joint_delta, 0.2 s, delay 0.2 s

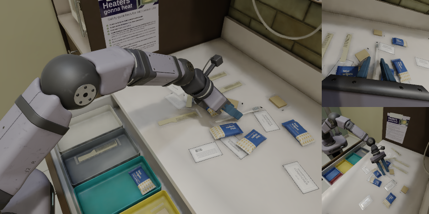R joints -28 49 72 129 -27 60, 719 234 928, 71 -3 -70, 8 -99 12, 37. Torso joints 763. Camera 329 -234 1514, 20 67 -71, 96 -28 1

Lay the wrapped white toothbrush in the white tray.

R502509505481511519500
